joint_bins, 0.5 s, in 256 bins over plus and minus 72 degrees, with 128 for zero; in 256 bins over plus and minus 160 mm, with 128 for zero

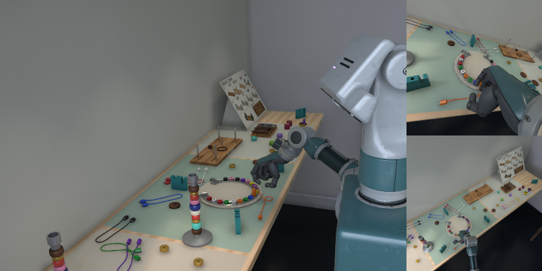R joints -20 57 51 87 71 -74 2, 391 -617 81, 14 24 -96, 90 -44 1, 10, tips 17 29 106, 17 65 108, 6 43 74, -10 40 66, -21 39 60. Torso joints 624. Base. Camera 84 620 699, 36 -88 -32, -93 -36 -6

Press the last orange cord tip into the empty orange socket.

135 134 122 111 153 113 86 27 128 128 128 128 128 128 128 128 128 128 128 128 128 128 128 128 128 128 128
